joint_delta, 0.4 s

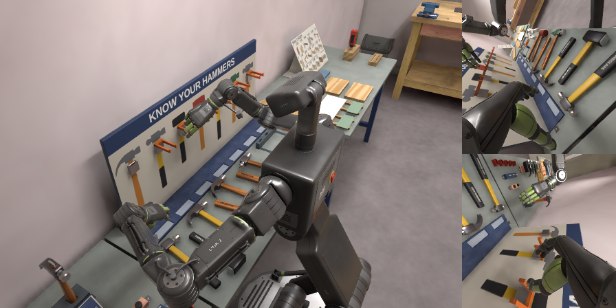R joints 65 26 -37 111 65 -85 -40, 512 -53 376, 61 1 -79, 0 100 1, 54, tips 16 12 124, 24 81 126, 7 81 125, -10 40 66, -21 39 60. L joints 49 77 -51 104 115 -65 -90, 427 310 204, 34 -6 -94, 17 98 0, 96, tips 15 12 123, 21 -106 124, 4 -106 125, -13 -107 122, -28 -104 102. Torso joints 446. Base. Camera -257 852 1186, 42 -66 -62, -85 -53 -2

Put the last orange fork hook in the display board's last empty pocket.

R434654618589643472467501t500500500i500500500m500501500r500500500l500500500 L500500500499500499499500 B500500500
